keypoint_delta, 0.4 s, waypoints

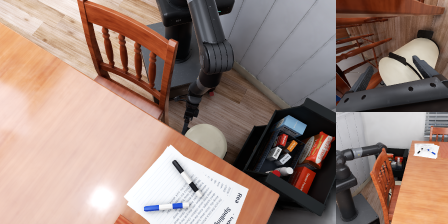R 99 1262 336, -21 74 -64, 21 67 71, 110. Camera 1667, 0 95 31, 100 0 0

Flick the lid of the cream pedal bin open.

R493532469499501500500501500
